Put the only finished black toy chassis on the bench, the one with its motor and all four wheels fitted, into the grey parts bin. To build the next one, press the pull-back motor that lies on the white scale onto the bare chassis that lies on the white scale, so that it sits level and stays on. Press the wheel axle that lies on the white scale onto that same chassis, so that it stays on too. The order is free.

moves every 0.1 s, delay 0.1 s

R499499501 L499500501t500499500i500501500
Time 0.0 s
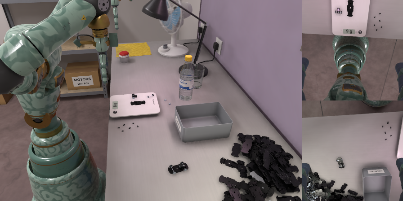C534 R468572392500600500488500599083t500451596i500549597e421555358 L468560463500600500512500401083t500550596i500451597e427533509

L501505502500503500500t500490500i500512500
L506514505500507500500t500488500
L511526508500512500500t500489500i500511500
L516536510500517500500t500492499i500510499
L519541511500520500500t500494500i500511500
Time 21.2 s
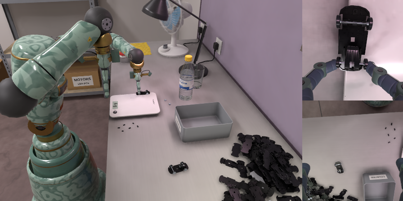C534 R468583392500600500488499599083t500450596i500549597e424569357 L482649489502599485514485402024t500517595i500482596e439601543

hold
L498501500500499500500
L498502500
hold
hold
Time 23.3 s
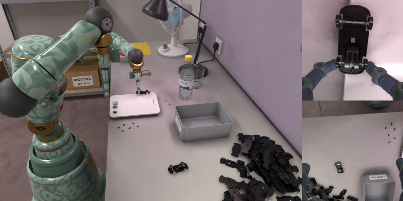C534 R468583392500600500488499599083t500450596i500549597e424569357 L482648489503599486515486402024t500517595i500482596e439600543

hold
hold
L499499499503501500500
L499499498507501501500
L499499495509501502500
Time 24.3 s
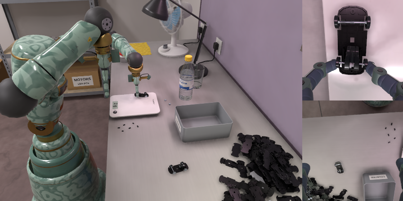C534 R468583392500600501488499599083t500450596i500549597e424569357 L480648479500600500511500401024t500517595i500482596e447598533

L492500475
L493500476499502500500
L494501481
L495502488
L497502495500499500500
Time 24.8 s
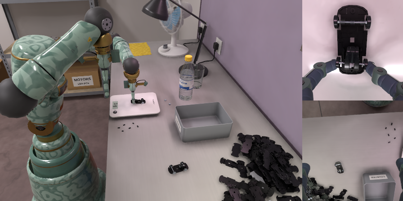C534 R468583392500600501488499599083t500450596i500549597e424569357 L477649468500600500508500400024t500517595i500482596e451599526

L499501499500498500500
L499501501500498500500
L499501501500498500500
hold
hold
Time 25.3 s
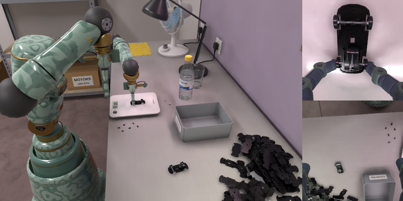C534 R468583392500600501488499599083t500450596i500549597e424569357 L477650468500600500511500401024t500517595i500482596e451600525

hold
hold
hold
L499500501
hold
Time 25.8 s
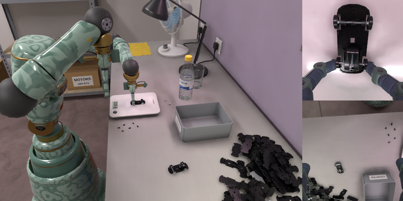C534 R468583392500600501488499599083t500450596i500549597e424569357 L477650468500600500511500401024t500517595i500482596e451600525

hold
R503499500500507500500t500508500i500488500 Lt500483493i500526488
R509499499500515501500t500512500 Lt500499500i500501500
R514499497500524501500t500511500i500489500 Lt500502500i500498500
R517499497501530501500t500509499i500490499 Lt500504500i500496500
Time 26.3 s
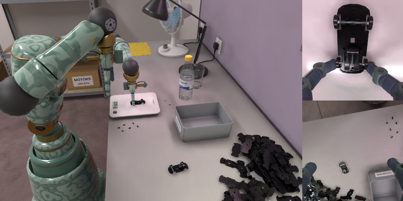C534 R472583391499600501508499600066t500461597i500538597e426568358 L477650468500600500511500401028t500519596i500479597e451600525

R519499496501532501500t500507500i500489500 Lt500506500i500494500
R519499496501533502500t500506500i500490500 L499498501t500507500
R519499496501534502500t500505500i500495500e510490512 L499490501t500504501
R520499496500534501500t500506500i500497500e510490513 L499479501t500502501i500499500
R520498496500533501500t500499500i500493499e511492513 L498468503e499481502
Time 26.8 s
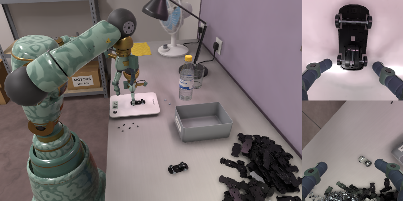C534 R483583388497600504565499576046t500470597i500527597e431564363 L477646468500600500512500401041t500526596i500474597e451598526

R519499496501533501500t500513498i500474492e511494512 L498461508
R519499496502533501500t500502500i500500499e512495513 L499462520
R520500496502533500500t500504499i500499500e513496513 L499468532
R520499497502534500500t500497501i500513503 L498475540
R519499497502534500500t500498500 L498481543
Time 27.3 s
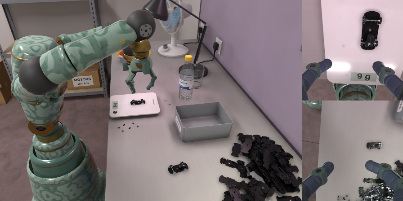C534 R494583386499600509597499524033t500475596i500520596e436562370 L477628480500600500512500401041t500526596i500474597e445589535

R519499496502533500500i500506501 L498485542
R519499496502533500500 L498488538
R517499497502533500500 L498490529
R514499497501534499500 L499493520
R513499497501534498500 L499496510
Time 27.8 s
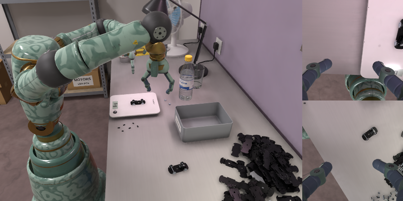C534 R504583384504599511595500468041t500474596i500525597e442562375 L476623497500600500511500401041t500526596i500474597e437588545

R512500498502533498500
R512500498502533498500
R511501498501534499500
R510502498501534499500
R509506499501532498500
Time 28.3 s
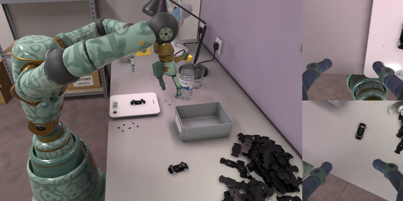C534 R512583382514599508553499415041t500474596i500525597e446562379 L476622498500600500511500401041t500526596i500474597e435588546

R509519498501523498500e507513496
R510533498501513499500
R508545498
R505551498500501500500
R504553498
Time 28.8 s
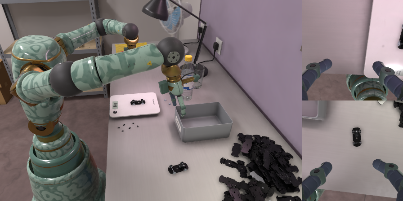C534 R517602381516598505531500405041t500474596i500525597e448571374 L476622498500600500511500401041t500526596i500474597e435588546

R504553499
R504553499
R504553499
R503551499
R503546499
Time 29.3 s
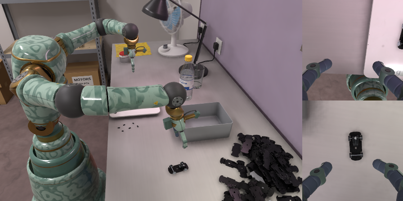C534 R520631380516599505532500405041t500474596i500525597e450583371 L476622498500600500511500401041t500526596i500474597e435588546

R502535499
R501524500
R500512500
hold
hold
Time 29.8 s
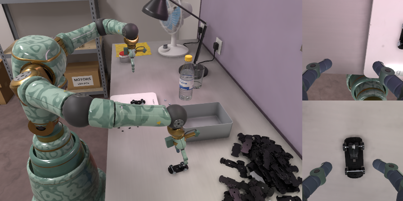C534 R521643380517598505531500405041t500474596i500525597e452589371 L476622498500600500511500401041t500526596i500474597e435588546

R498498501
hold
R498500500t500501500i500499500
R497509499t500507499i500490498
R496518498t500501500i500499500
R496520498t500509499i500488498
R497517499t500498501i500503501
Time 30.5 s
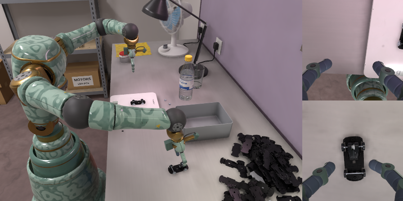C534 R521648379516599505532500405033t500477596i500521596e452592371 L476622498500600500511500401041t500526596i500474597e435588546

R498513501
R499510501
R500505501t500498500
R499501501501500500500
hold
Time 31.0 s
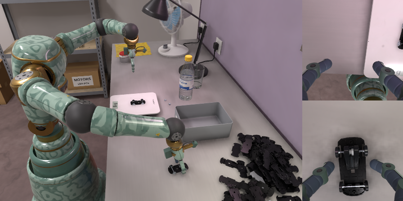C534 R521654379517598505531500405036t500476597i500523597e452594371 L476622498500600500511500401041t500526596i500474597e435588546

hold
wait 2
R498498501
R498497501
hold
hold
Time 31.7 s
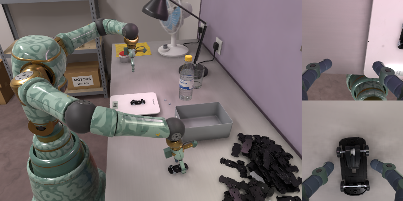C534 R520654379516598506531500405037t500476597i500523597e452594371 L476622498500600500511500401041t500526596i500474597e435588546

hold
Rt500505500i500495500
R498500500
Rt500505500i500494500
Rt500505500i500494500
Rt500505500i500494500
Rt500505500i500494500
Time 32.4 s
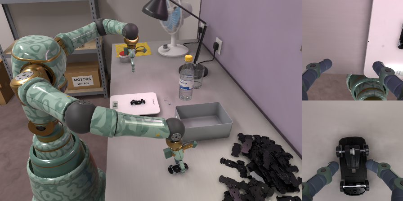C534 R520654379516598506531500405024t500482597i500517597e452594371 L476622498500600500511500401041t500526596i500474597e435588546

Rt500505500i500494500
Rt500506500i500494500
Rt500502499i500496498
Rt500505498i500490496
hold
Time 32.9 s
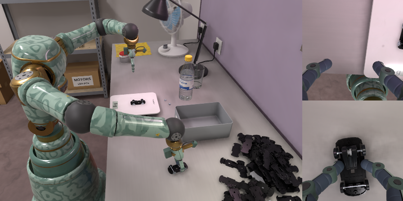C534 R520654379516598506531500405017t500486597i500513598e452594371 L476622498500600500511500401041t500526596i500474597e435588546

R499500501t500507498i500489496
hold
hold
hold
hold
